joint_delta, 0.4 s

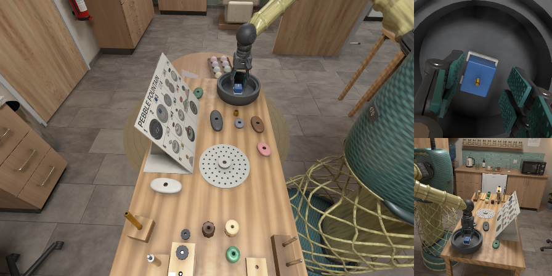R joints 120 60 39 119 92 61 -56, 617 -351 880, 0 0 -100, 95 31 0, 54. Torso joints 680. Base. Camera 504 504 1458, 20 -60 -78, -95 -33 1

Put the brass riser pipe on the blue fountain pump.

R479391558505537498483500 T501 B500500500
